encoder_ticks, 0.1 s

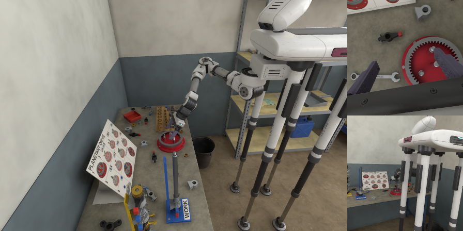R joints 54 101 -106 133 -129 60 79, 703 87 149, 55 14 -83, 25 -97 0, 103. Torso joints 656. Base. Camera 590 980 845, 8 -84 -54, -100 -7 -3
2663,3194,838,3562,577,2726,2951,103,656,0,0,2048

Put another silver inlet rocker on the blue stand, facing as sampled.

2735,3211,827,3528,613,2659,2872,103,656,0,0,2048
